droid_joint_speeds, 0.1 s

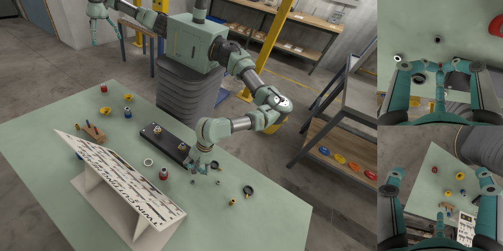R joints 123 68 -89 119 -120 143 89, 345 -349 310, 0 0 -100, 0 100 0, 142, tips 0 -82 147, 71 41 147, -71 41 147. L joints 76 62 -83 98 -129 102 -41, 479 390 43, 1 -1 -100, 72 -70 1, 8, tips 0 13 132, 10 -5 131, -11 -6 132. Torso joints 345. Base. Camera 863 527 685, -62 -34 -71, -60 79 13

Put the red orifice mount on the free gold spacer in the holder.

[0.00, 0.00, 0.00, 0.00, 0.00, 0.00, 0.00, 0.00, 0.000, 0.000, 0.000, 0.000, 0.000, 0.000, 0.000, 0.000, 0.000, 0.00, 0.00, 0.00, 0.00, 0.00, 0.00, 0.00, 1.00, 0.000, 0.000, 0.000, 0.000, 0.000, 0.000, 0.000, 0.000, 0.000, 0.000, 0.000, 0.000, 0.00]
